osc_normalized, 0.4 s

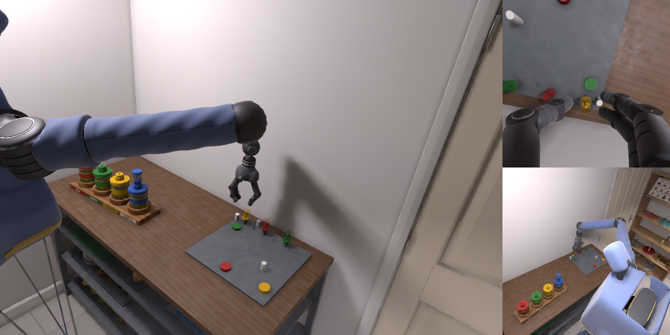R 784 -522 179, -1 3 -100, 0 100 3, 46, tips 0 -35 176, 15 34 178, -15 33 178. Base. Camera -346 -1066 951, 82 38 -44, 46 -88 10

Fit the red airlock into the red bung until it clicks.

[0.145, -0.536, -0.171, 0.000, 0.000, 0.000, 0.40, 0.000, 0.000, 0.000, 0.000, 0.000, 0.000, 0.000, 0.000, 0.000, 0.000, 0.000, 0.000]
